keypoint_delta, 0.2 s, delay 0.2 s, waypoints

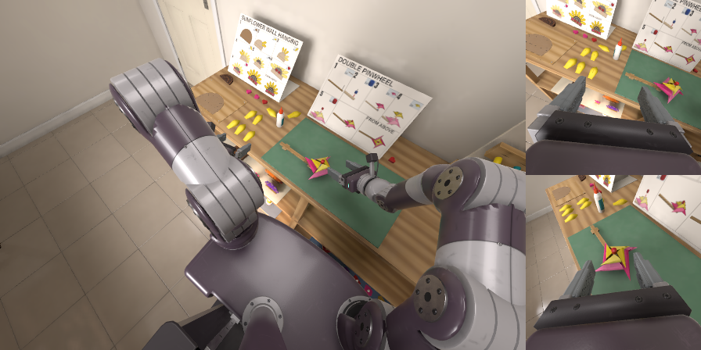R 285 641 382, -32 56 77, 92 0 39, 70. L -98 574 447, 43 50 75, 88 -4 -47, 94. Base. Camera 796, 0 88 48, 100 0 0

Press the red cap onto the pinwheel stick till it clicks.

R514485469498500499498500500 L500500500500500500500500500 B500500500
